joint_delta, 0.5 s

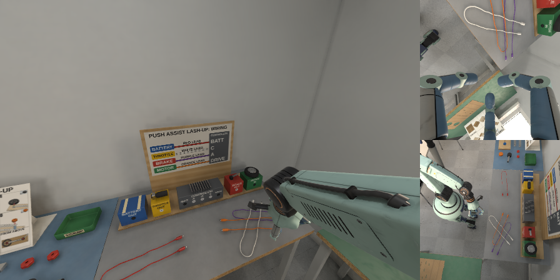R joints 15 -20 134 -28 41 70, 291 -168 296, 22 -42 -88, 35 -81 47, 36, tips 0 -32 135, 20 12 133, -20 12 133. Torso joints 254. Base. Head -19 23. Camera 61 179 739, 87 -30 -39, -33 -94 0

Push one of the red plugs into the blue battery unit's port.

R380601445493551272490t500510498i498499500m502499500 B500500500 E500499
